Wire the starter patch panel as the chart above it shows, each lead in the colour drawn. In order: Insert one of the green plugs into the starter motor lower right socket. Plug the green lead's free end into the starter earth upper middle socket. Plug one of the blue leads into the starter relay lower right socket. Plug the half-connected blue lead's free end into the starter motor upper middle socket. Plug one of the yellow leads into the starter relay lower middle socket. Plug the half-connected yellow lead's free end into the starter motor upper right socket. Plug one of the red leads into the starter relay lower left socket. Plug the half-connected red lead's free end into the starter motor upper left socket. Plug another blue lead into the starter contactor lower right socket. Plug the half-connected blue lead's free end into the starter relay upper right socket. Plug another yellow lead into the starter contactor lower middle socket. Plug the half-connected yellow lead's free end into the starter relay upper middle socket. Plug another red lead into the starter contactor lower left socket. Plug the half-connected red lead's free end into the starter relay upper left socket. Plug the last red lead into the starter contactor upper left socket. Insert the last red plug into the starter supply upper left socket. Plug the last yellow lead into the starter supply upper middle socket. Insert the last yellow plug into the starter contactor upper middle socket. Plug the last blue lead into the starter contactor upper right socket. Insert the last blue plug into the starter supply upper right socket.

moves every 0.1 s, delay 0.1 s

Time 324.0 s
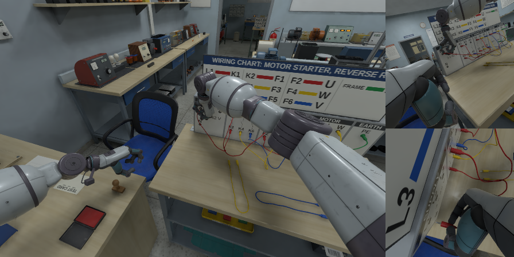C538 R504635451448569550563571469000t524543633i527569635m509556579e566576331 L431656369545588518448542426013t524465633i526418636m509445593e335590248 E500538

Rt502506497i501494497
R499501501t502508496i501493496
R500500503
R501500504
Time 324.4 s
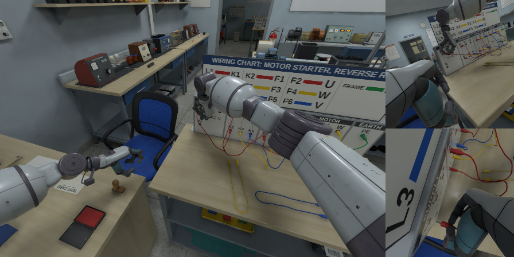C538 R504635451448569551564571469000t525543633i527569635m509556578e565575331 L431656369545588518448542426013t524465633i526418636m509445593e335590248 E500538

R501501505m500500501
R502501505
R501501505501500500500
R501500505
